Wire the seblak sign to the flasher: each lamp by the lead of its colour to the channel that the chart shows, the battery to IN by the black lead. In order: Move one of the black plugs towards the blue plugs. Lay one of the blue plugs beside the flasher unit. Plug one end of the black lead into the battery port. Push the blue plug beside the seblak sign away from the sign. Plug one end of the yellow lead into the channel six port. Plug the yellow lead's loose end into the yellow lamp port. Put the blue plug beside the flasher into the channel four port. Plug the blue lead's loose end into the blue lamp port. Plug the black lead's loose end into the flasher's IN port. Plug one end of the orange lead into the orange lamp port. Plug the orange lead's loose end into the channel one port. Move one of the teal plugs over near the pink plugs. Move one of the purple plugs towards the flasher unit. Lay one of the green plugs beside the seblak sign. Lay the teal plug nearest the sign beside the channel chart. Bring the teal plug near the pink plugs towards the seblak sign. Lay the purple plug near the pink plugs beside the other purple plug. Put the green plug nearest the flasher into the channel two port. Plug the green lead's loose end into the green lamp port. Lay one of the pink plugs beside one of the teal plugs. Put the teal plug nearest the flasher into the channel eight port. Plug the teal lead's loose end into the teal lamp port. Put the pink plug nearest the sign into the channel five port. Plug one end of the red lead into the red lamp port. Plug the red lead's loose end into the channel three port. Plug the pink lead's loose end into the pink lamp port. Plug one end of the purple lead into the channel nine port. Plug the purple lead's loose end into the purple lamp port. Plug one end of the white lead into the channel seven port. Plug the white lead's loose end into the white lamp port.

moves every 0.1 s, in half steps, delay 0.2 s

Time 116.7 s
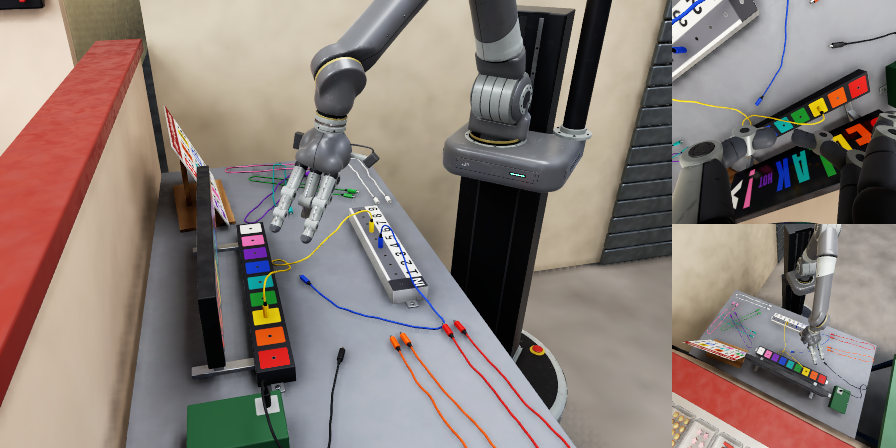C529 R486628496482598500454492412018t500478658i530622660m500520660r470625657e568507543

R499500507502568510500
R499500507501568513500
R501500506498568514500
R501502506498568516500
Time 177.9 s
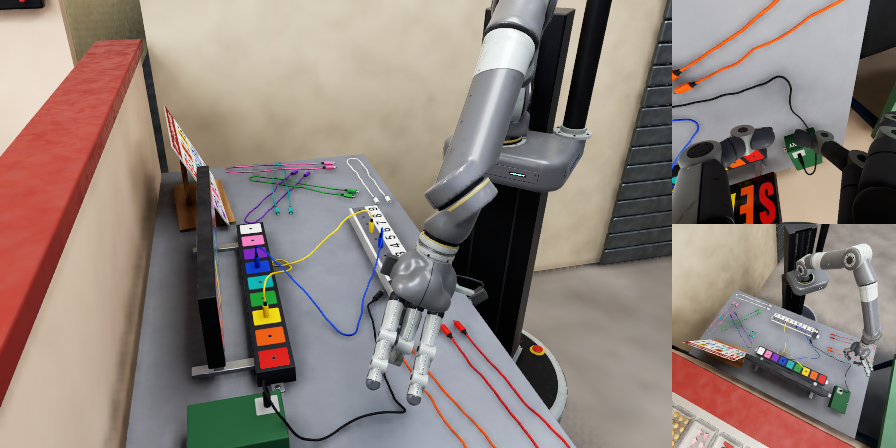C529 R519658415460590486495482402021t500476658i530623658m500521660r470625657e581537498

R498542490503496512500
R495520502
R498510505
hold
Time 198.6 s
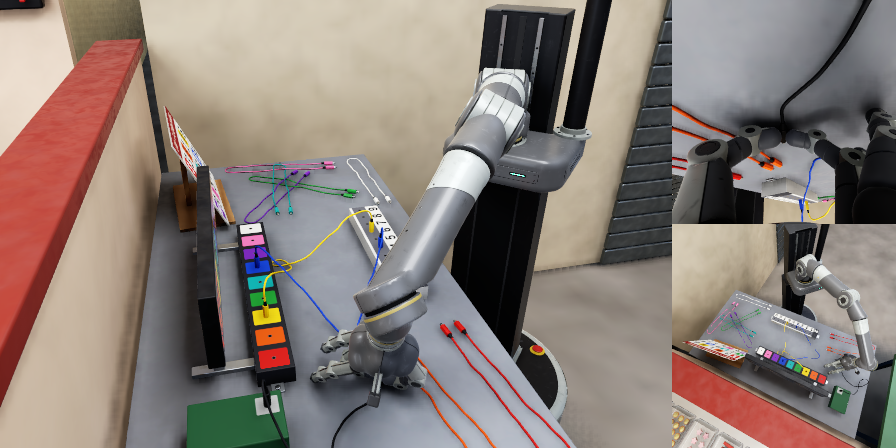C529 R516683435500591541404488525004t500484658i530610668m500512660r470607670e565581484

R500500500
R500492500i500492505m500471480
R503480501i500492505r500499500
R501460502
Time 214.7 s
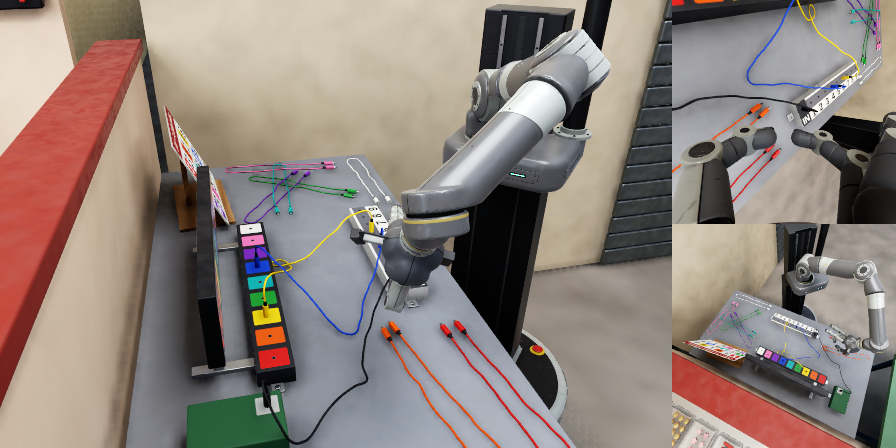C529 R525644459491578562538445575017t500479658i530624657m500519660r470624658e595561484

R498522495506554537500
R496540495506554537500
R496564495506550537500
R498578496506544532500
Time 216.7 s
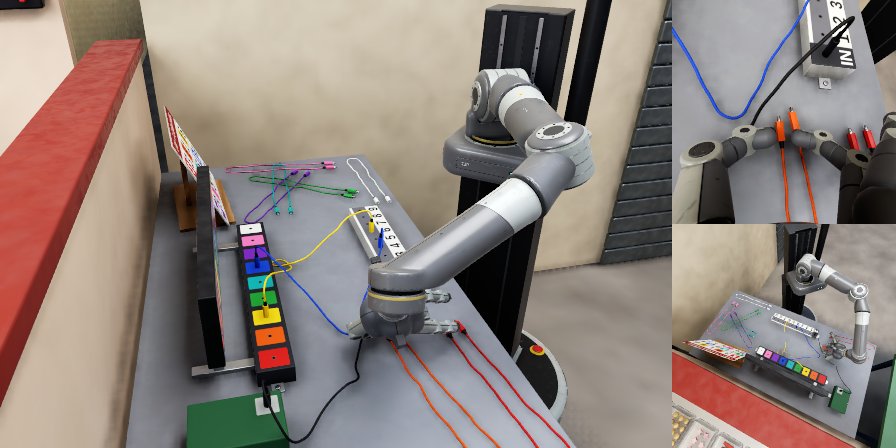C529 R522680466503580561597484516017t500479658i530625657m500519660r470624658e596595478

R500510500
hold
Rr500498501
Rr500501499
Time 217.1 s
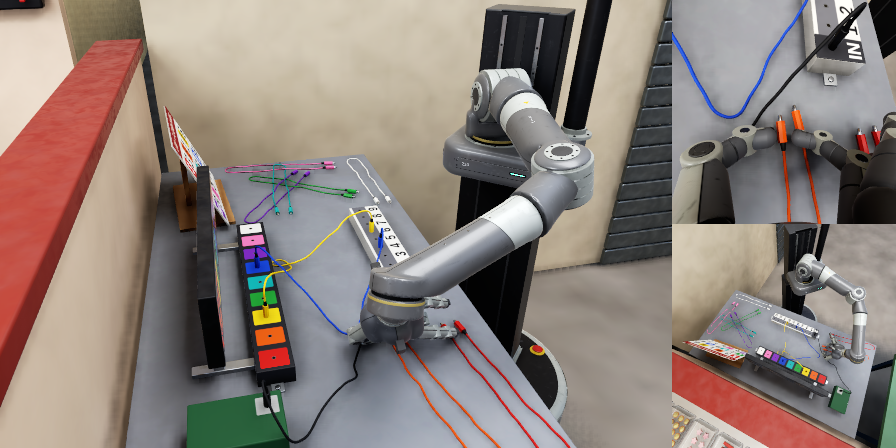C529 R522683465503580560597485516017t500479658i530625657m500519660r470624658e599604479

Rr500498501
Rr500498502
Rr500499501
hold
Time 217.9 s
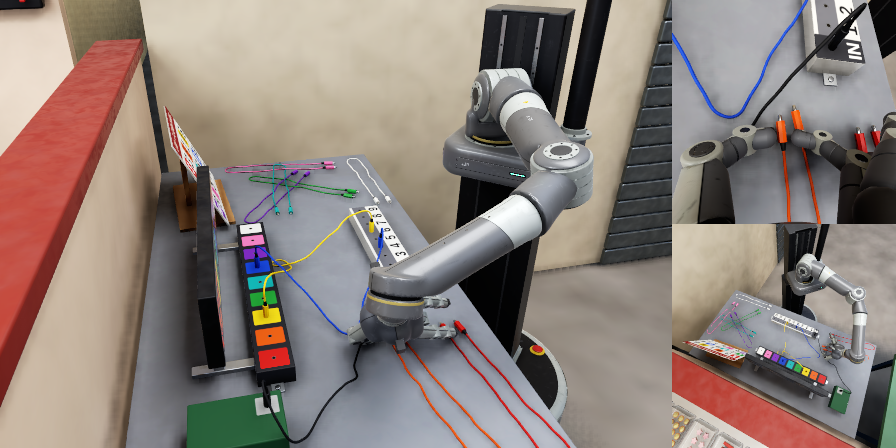C529 R522683466503580560597484516014t500480658i530625657m500517660r470623659e599603479

Rt500504500m500495500
Rm500495500
Rt500504500m500495500
Rt500502498i500499500m500495497r500499501
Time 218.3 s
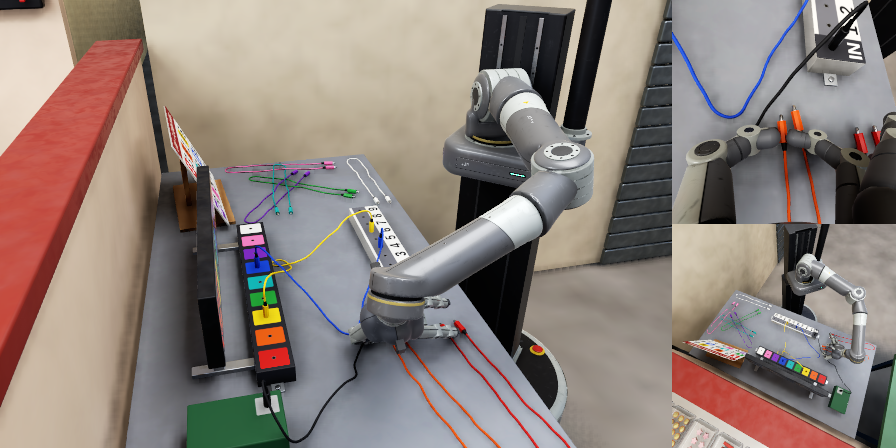C529 R522683465503580561597485516005t500484658i530625657m500512661r470625657e599604479

R500502500t500510494i500494505m500483490r500494505
Rt500517488i500493506m500473480r500493506
Rt500520487i500492506m500469477r500493506
Ri500492506r500492506
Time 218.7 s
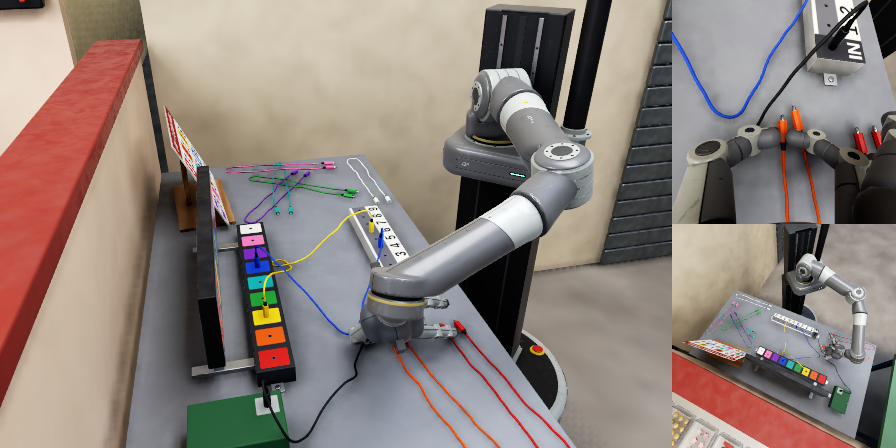C529 R522683465503580561597484516004t500484658i530620660m500512661r470622659e599604479

Ri500492506r500492506
Rt500521485i500492505m500469477r500492506
Ri500492505r500492506
Ri500492505
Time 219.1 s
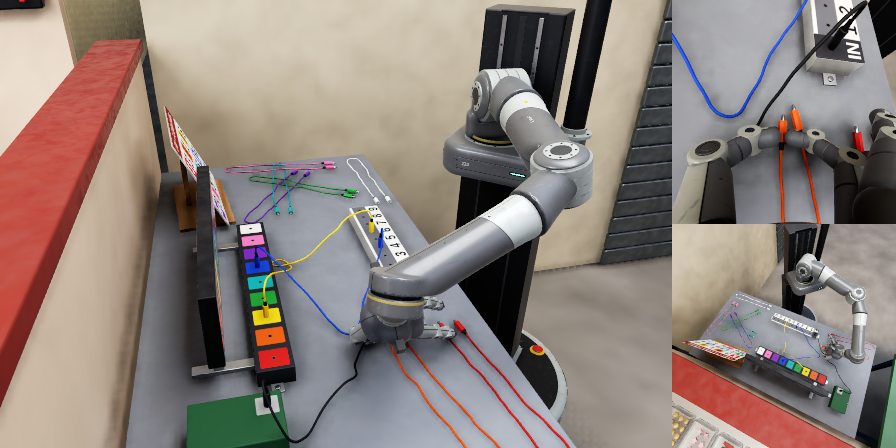C529 R522683465503580560597484516004t500484659i530611667m500511660r470618662e598603479

Ri500492505r500492506
Ri500492505
Ri500492504
hold
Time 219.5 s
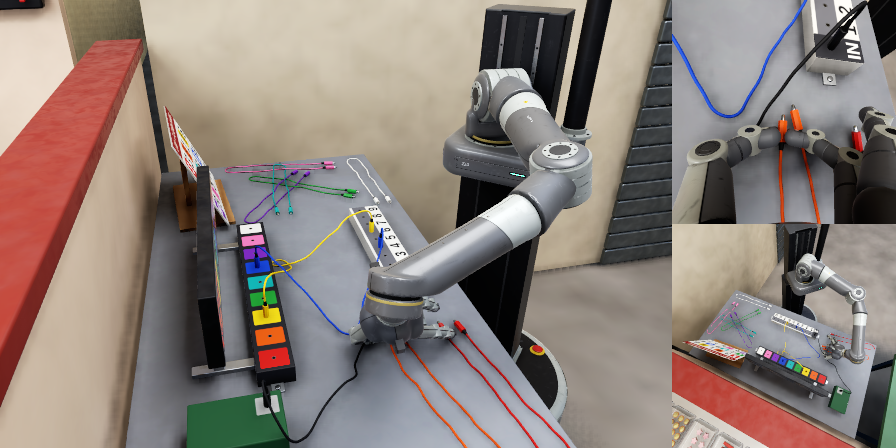C529 R522683465504580560597483516004t500484659i530602673m500511660r470617663e598603479

R498494501
R498482501i500497501r500492506
R498460501t500522485r500492505
R500438500r500492505
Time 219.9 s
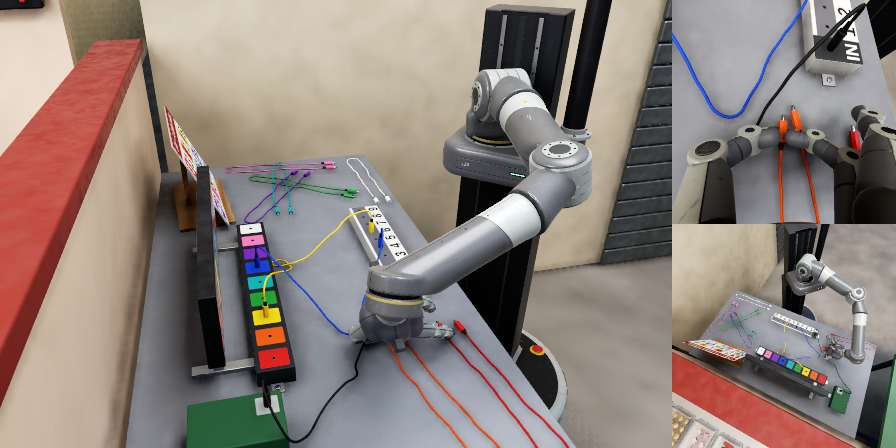C529 R522681465504580560597483516004t500484659i530596676m500511660r470613667e598602479

R500420500r500493504
R500408500m500469477r500492505
R495404504496500502500
R487402510492502501500
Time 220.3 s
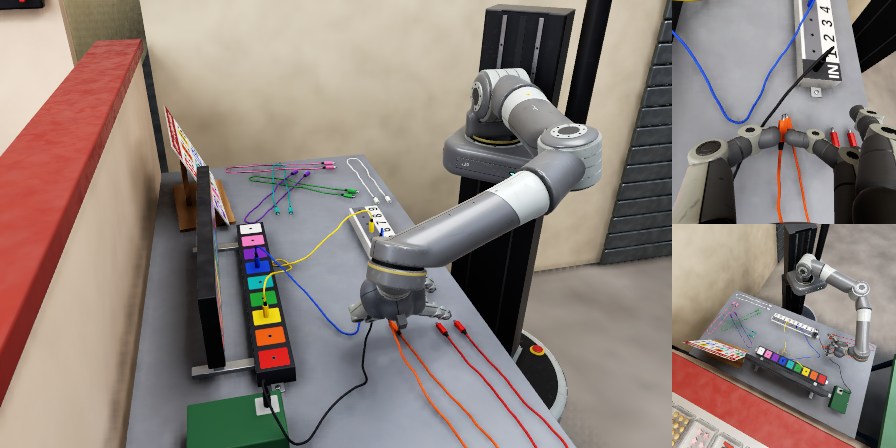C529 R522664465503580560597485516004t500484660i530594676m500511660r470604672e601591478

R469406525481504502500
R447414539468504501500
R425430553452506502500
R406450559437510502500
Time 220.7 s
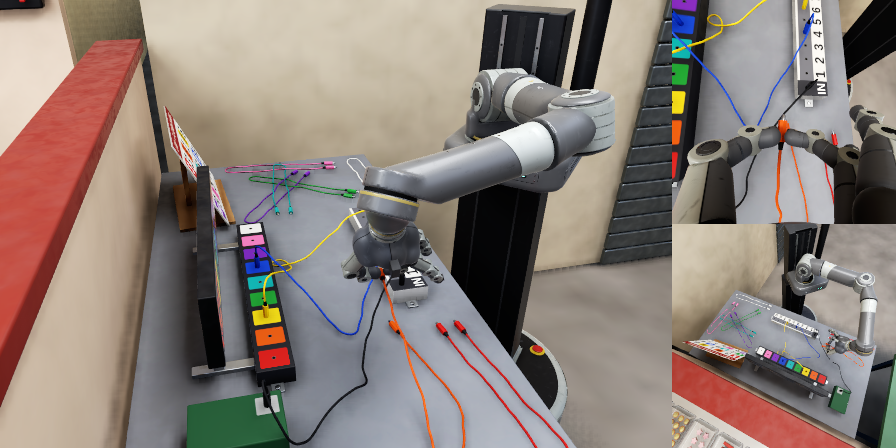C529 R515644470502588547598489517003t500484660i530594676m500511660r470600675e603575480

R401474549431510502500e446436517
R404490530431510502500e431448518
R408498504431510502500e413454521
R407502483428510501500e400460527
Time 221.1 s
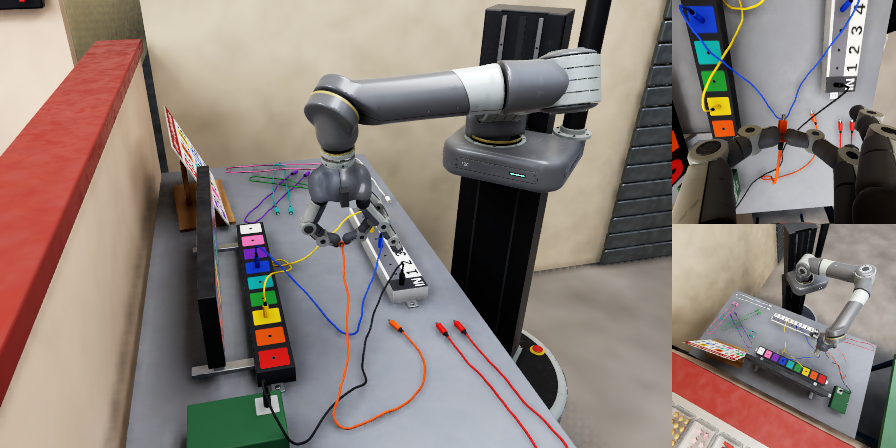C529 R495637479504600498599497513003t500484660i530594676m500511660r470600675e591560484

R410506461428510500500e395476529
R417510443431510498500e397494529
R429526435437508497500e407518522
R443546436446506498500e416540513
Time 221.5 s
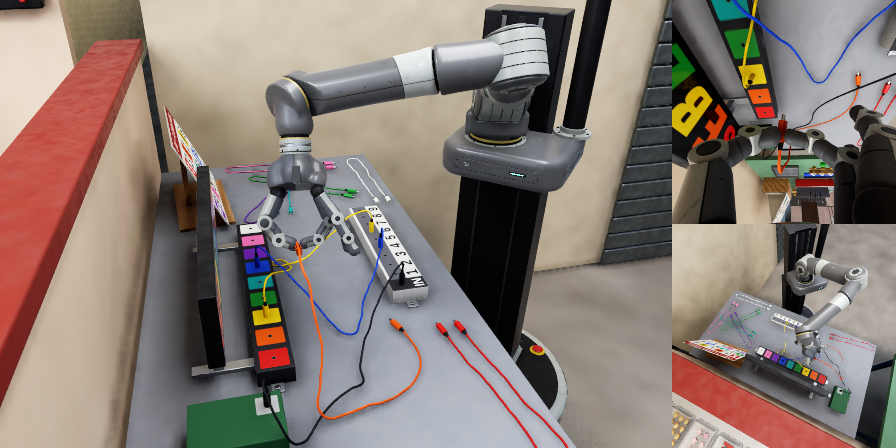C529 R475638470503585448600500505003t500484660i530594676m500510660r470600675e568555491

R462568454462504499500e436554504
R479584472478504499500e457560497
R493586485487502501500e472556495
R500578496e482546495
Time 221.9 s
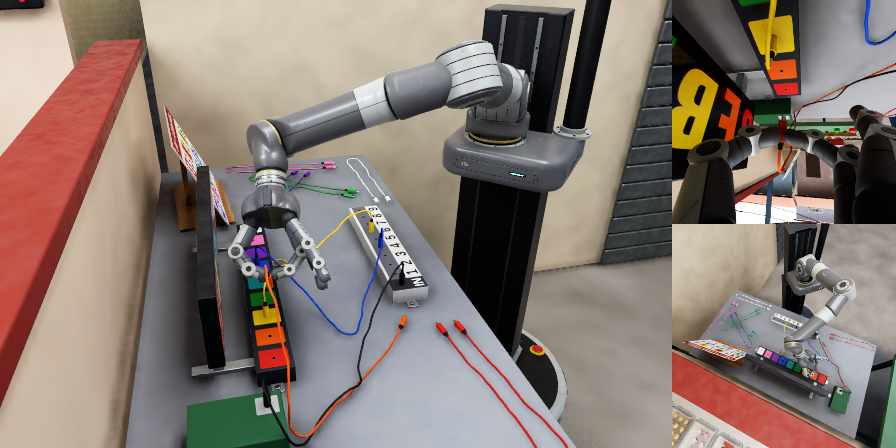C529 R466651460502567426600499502003t500484660i530594676m500510660r470600675e553565493

R504556498e490538493
R502534499e496524495
R502516499
hold
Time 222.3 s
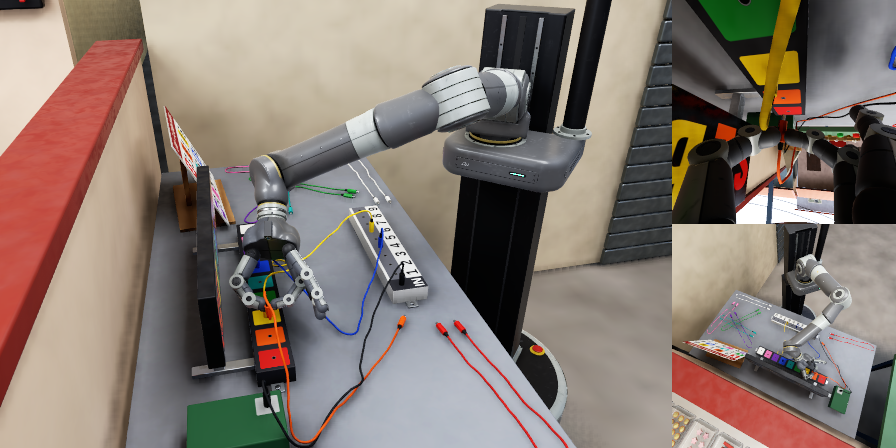C529 R465663459502565424600500502003t500484660i530594676m500510660r470600675e550573492

R502502499
hold
R500500500
hold
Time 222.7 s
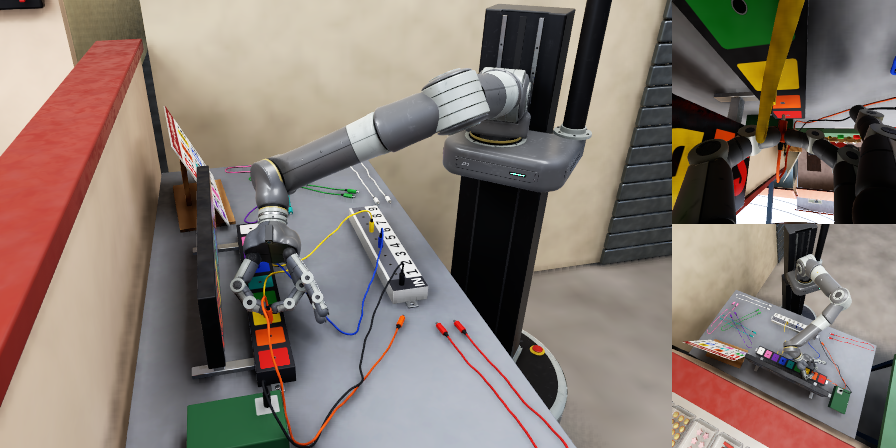C529 R466664459501566424600500502003t500484660i530594676m500510660r470600675e550573491

hold
R502508495497510503500
R501516488494518507500
R503518488493518508500
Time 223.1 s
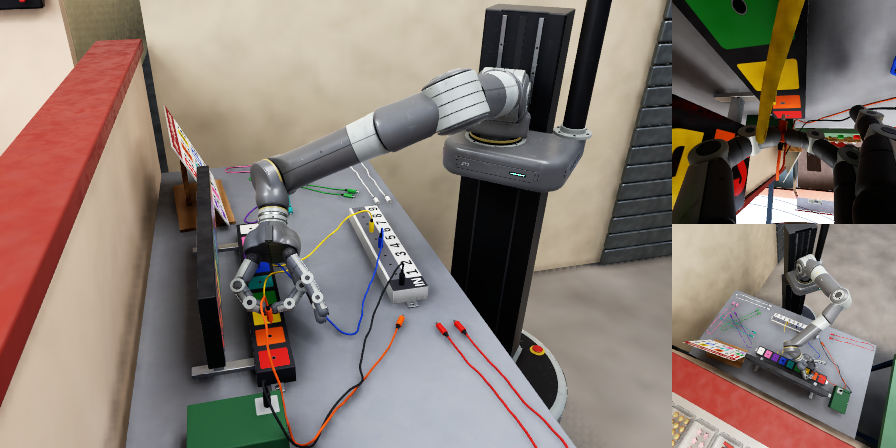C529 R465665459498565424600501499003t500484660i530594676m500510660r470600675e552574491

R503518492494516507500
R501516497
R502514499499502503500
R500512500
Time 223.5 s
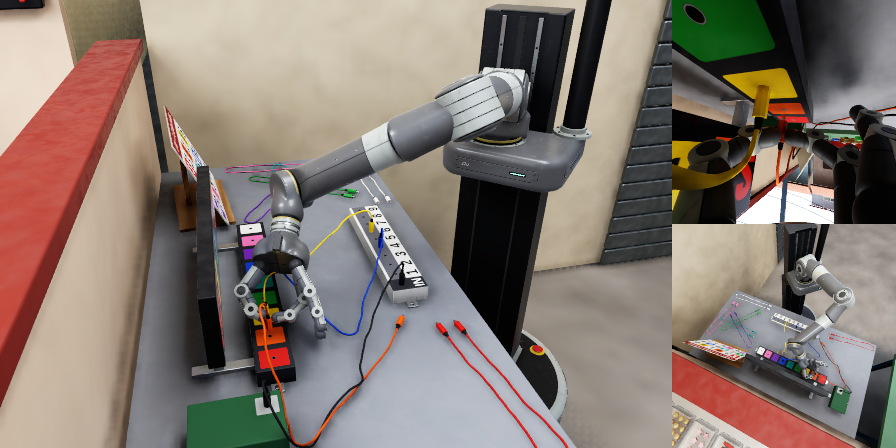C529 R466668457487562422599505488003t500484660i530594676m500510660r470600675e556576488

R498510501
R500508500
hold
hold
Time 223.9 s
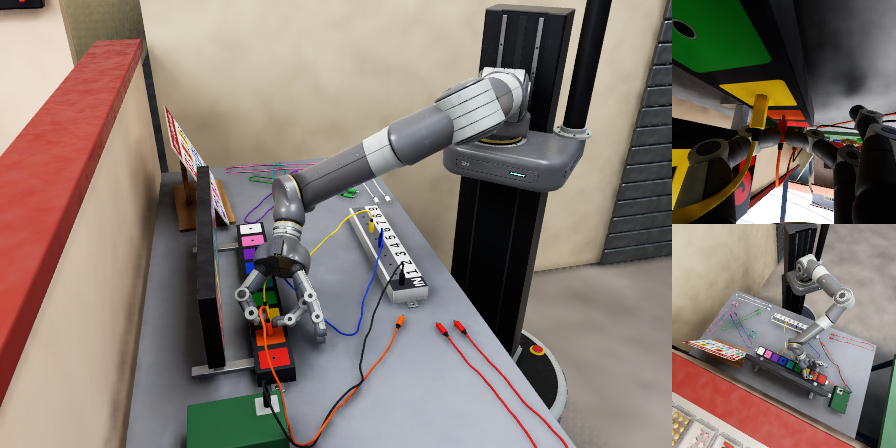C529 R465670457487561422599506488003t500484660i530594676m500510660r470600675e556577488

R501512502
R502518504
R502522504
R501524502e501516497
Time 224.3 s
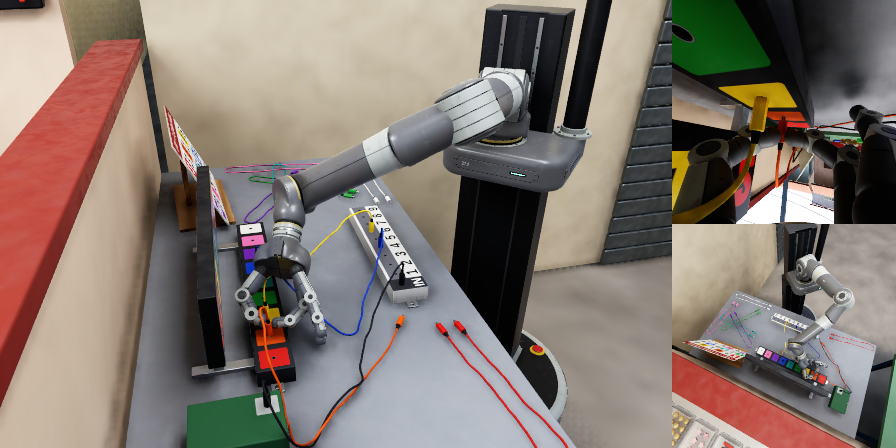C529 R465671457487561422599506488003t500484660i530594676m500510660r470600675e556577488

Re501516497
R503516501
R502514499
R502512499
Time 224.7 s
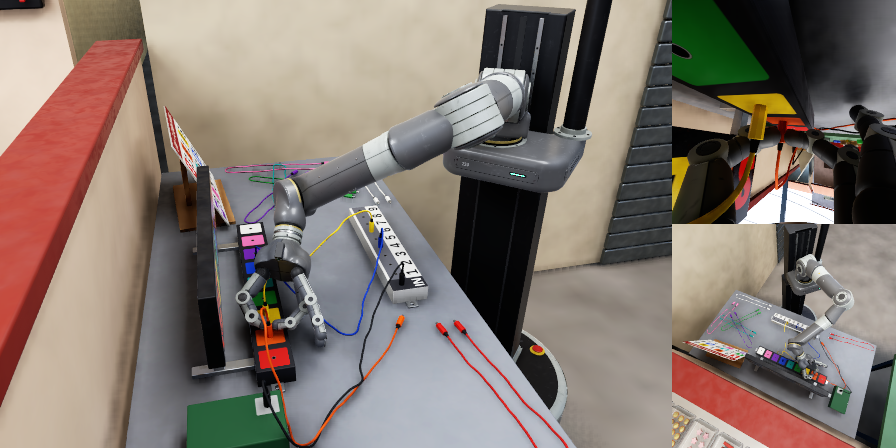C529 R465672457486561422599507488003t500484660i530594676m500510660r470600675e556579488

hold
hold
R499502498500500500500
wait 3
R500500500
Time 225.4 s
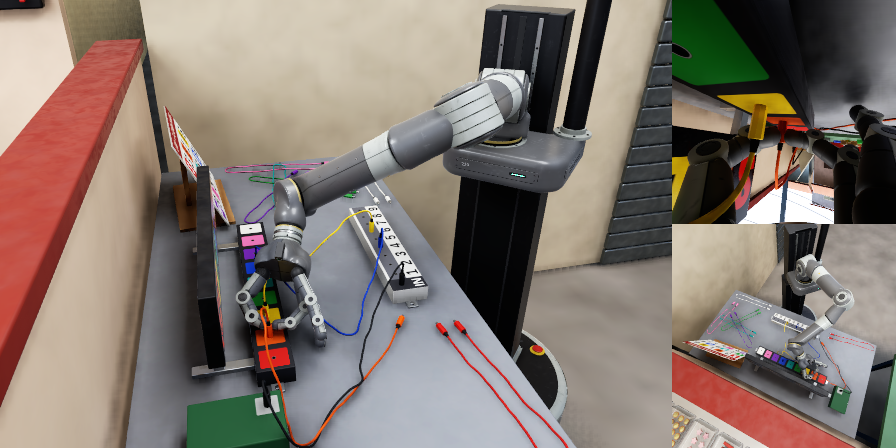C529 R465672457486561422599507488003t500484660i530594676m500510660r470600675e556578488

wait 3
Ri500501500m500470478r500501499
Rt500516489i500509496m500479486r500508495
Rt500504494i500520489m500496495r500518488
Rt500496497m500507500r500518488
Rt500495497i500516489m500509500r500516489
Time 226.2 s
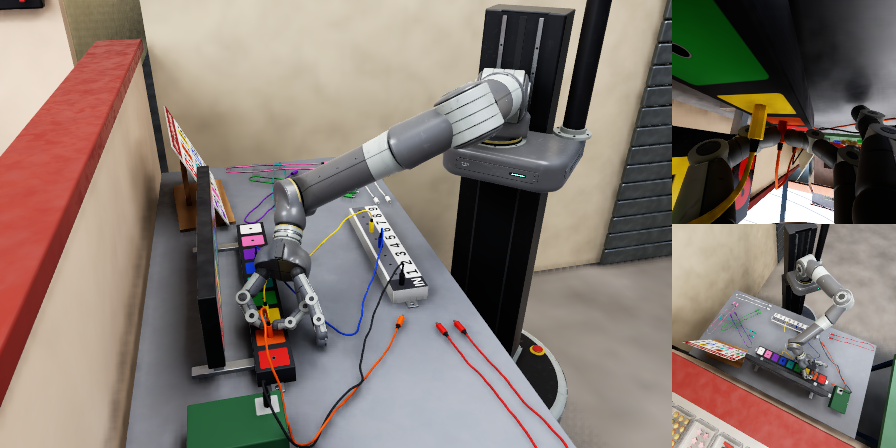C529 R466672457486561422599507488004t500483660i530602673m500510660r470606671e556578488

Rt500495499i500515489m500510501r500511491
Rt500497500m500505501
Rm500501500
hold
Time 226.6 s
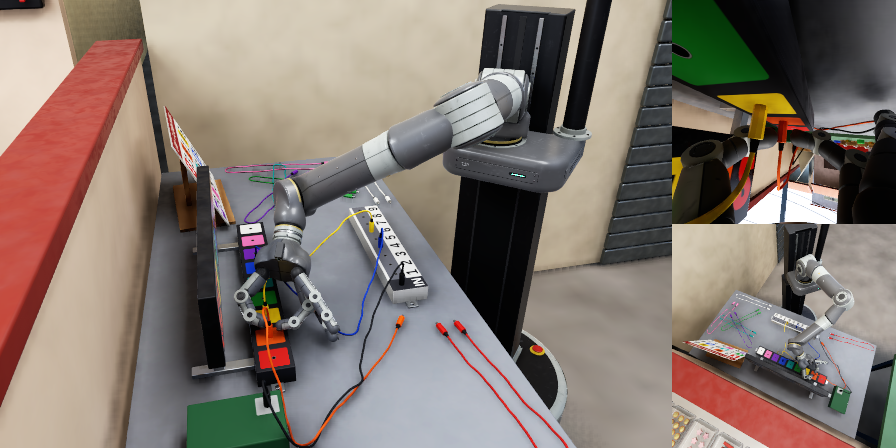C529 R465672457486561422599507488017t500479657i530622659m500520660r470623658e556578488

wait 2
R501504502
R502506505501500497500
R502492514
R504474524500500500500
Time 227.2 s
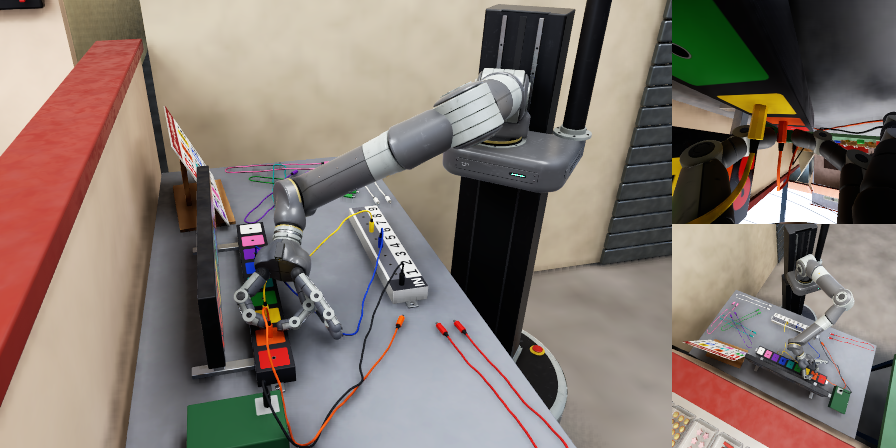C529 R466673458487561422599506488017t500479657i530624657m500519660r470624657e555578488

R506462532
R506454532e505464506
R502444525e509466505
R502436514
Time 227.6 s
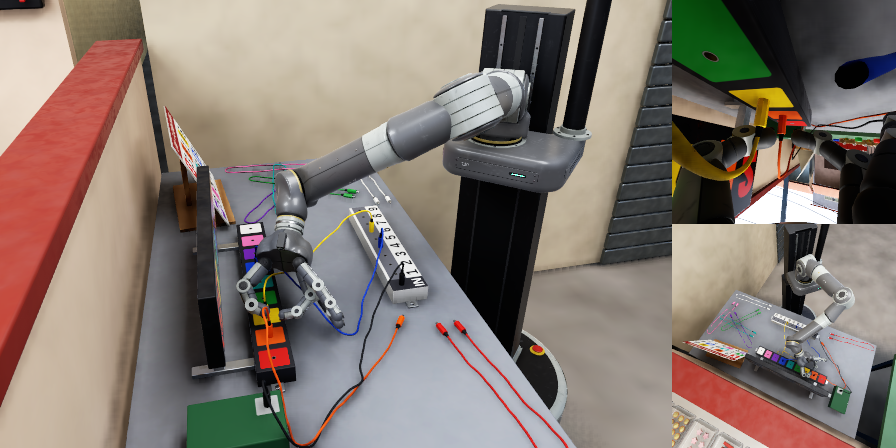C529 R467666463486561422599506488017t500479657i530624657m500519660r470624657e556572489

R502424505507498501500
R502414499519496503500
R501410493545486508500e562462492
R499414492570478510500e571490482
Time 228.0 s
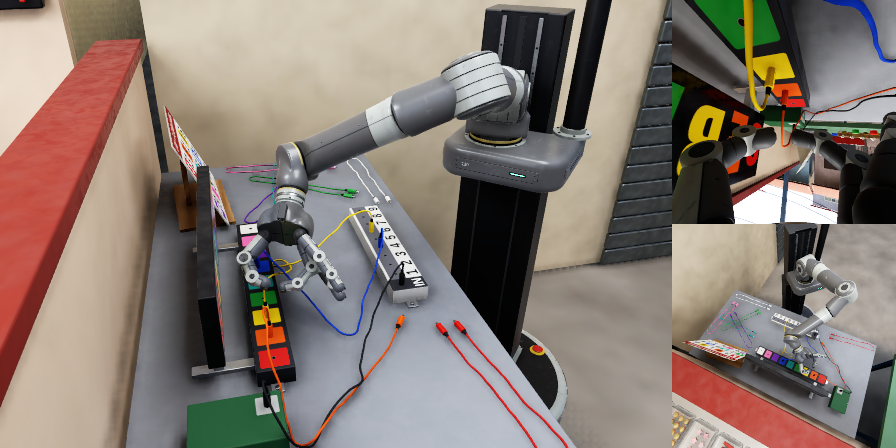C529 R467651466487564424599507489017t500479657i530624657m500519660r470624657e562561490

R498434490579470511500e542514481
R498456490578462507500e508524488
R497476493563454509500
R496488495541444513500
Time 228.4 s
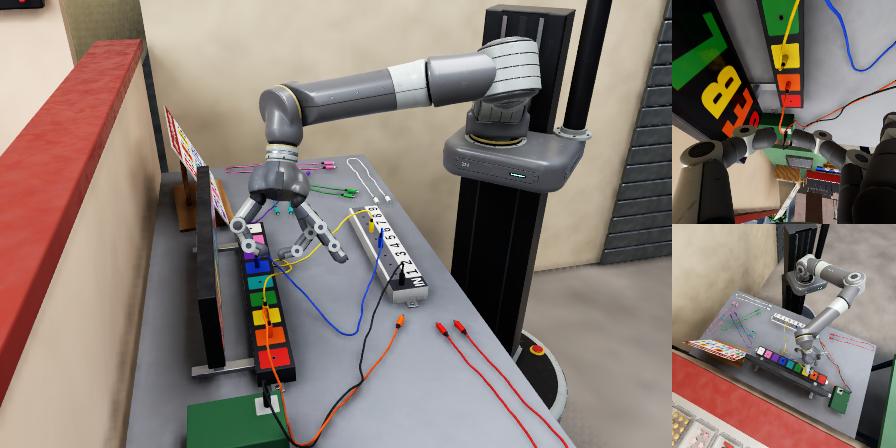C529 R467635466492592462598514514017t500479657i530625657m500519660r470624657e571561487

R500494500511444519500
R502498504483454530500
R506502504467460539500
R511502504469460544500e566464506
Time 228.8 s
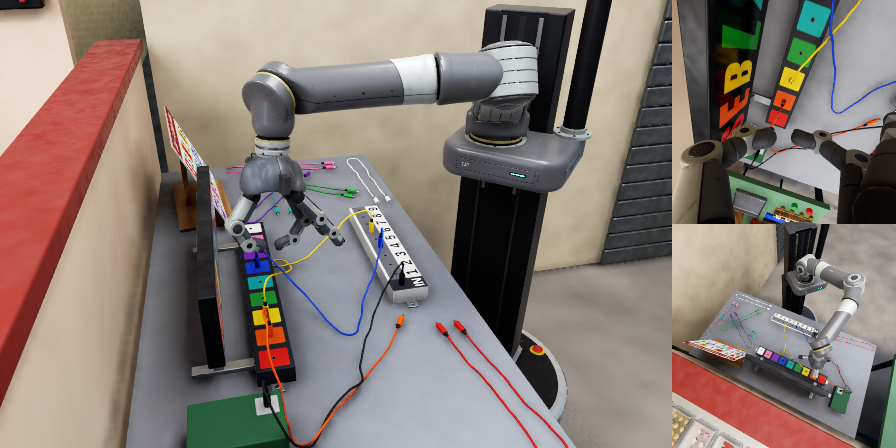C529 R467633465490597479582520554017t500479657i530625657m500519660r470624657e574557488

R516502506479460547500e563474505
R528500505505458535500
R540498502532456517500
R546500499546456499500
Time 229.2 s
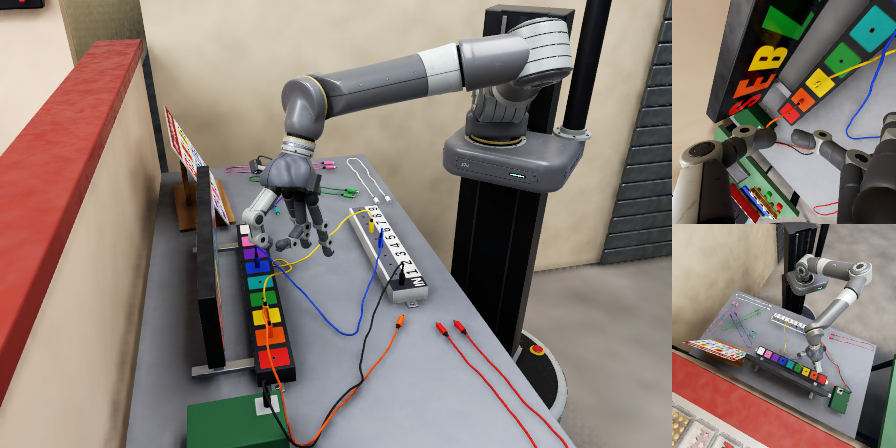C529 R469633466471585457550552569017t500479657i530625657m500519660r470624657e587550489

R548500498552458488500
R551498501550456484500
R556498503543452483500
R561498504535448484500
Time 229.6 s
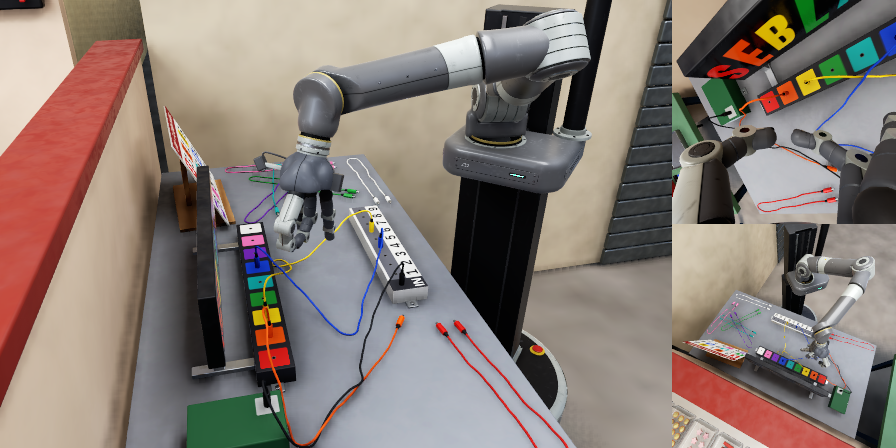C529 R480633467483596479521524595017t500479657i530625657m500519660r470624657e589549490

R565498504524446489500e516478511
R568500505516444493500
R567502507513444494500
R564510506513446494500
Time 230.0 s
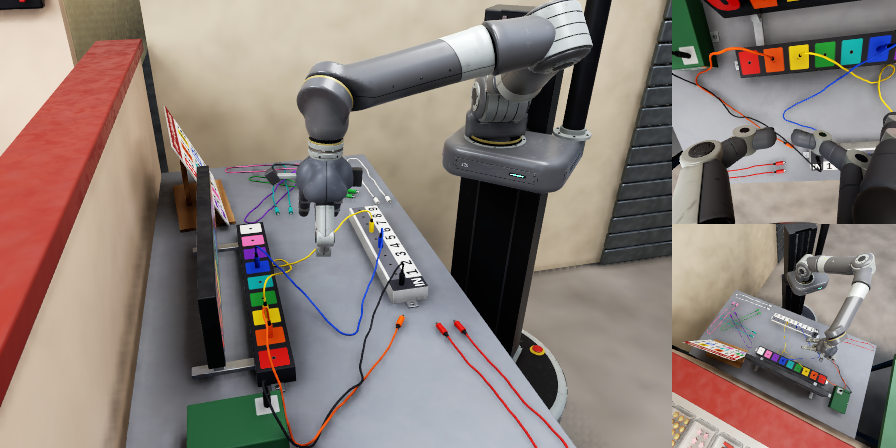C529 R494633468496600498481501598017t500479657i530625657m500519660r470624657e593543493

R565526504516446493500
R566548501526446489500
R564572502535446484500
R562590501544448476500e492568458
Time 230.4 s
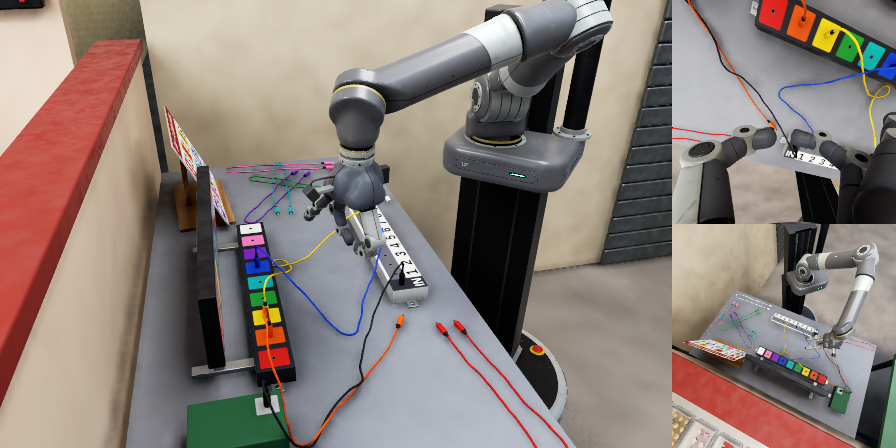C529 R509637469499600508441493581017t500479657i530625657m500519660r470624657e599540495

R559598500554452469500
R549598498553462467500
R534588498543474470500
R521570502530486478500
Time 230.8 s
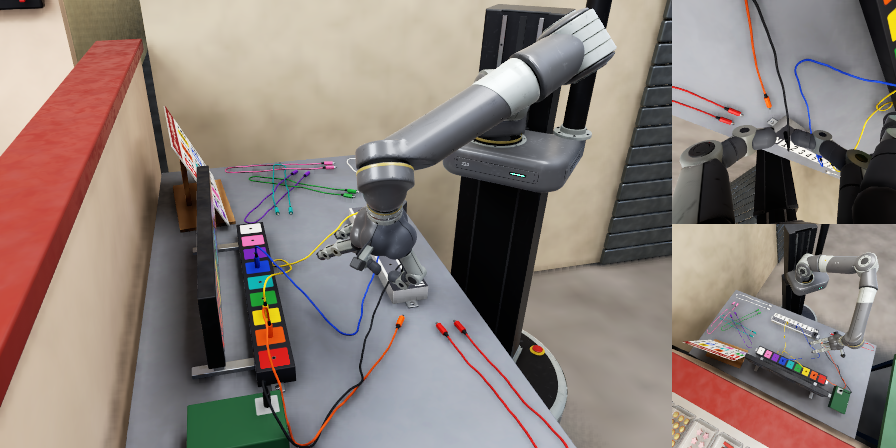C529 R523656470508589544413484547017t500479657i530625657m500519660r470624657e594558485

R510546502513496490500
R504524500503500497500
hold
R500502500
